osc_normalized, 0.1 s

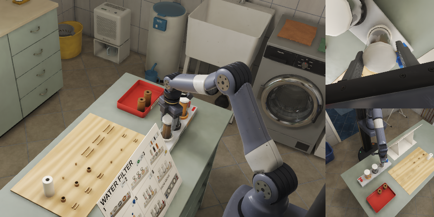R 546 -258 128, 0 0 -100, -89 46 0, 64. Base. Camera 155 884 1198, 27 -72 -64, -90 -43 10

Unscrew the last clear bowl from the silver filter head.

[0.000, 0.001, -0.004, -0.001, 0.001, -0.101, -0.16, 0.000, 0.000, 0.000]
